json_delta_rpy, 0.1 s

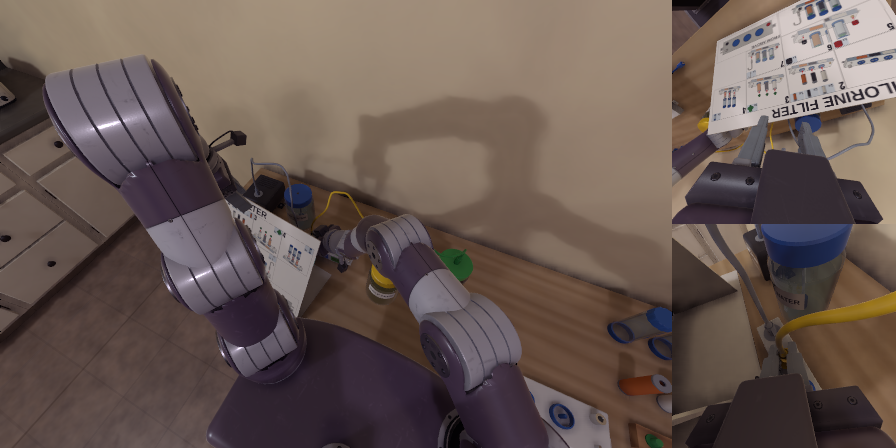R 419 311 66, 25 71 -66, 94 -34 0, 13. L 305 425 322, 24 -19 -95, 62 79 0, 44. Base. Camera 6 32 828, 53 25 -81, 42 -91 0

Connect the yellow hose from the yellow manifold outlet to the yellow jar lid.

{"right": {"grip": 0.00}}
